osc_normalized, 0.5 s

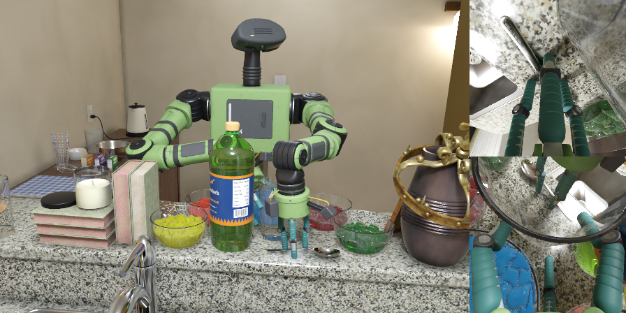R 525 78 62, 65 50 -57, 75 -32 58, 88. L 616 147 14, -4 10 -99, -100 6 5, 42. Camera 1544 96 491, -96 -10 -27, -10 99 1

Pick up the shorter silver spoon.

[0.000, 0.000, 0.000, 0.000, 0.000, 0.000, -0.61, -0.002, 0.001, 0.011, -0.010, 0.001, -0.001, 1.00]
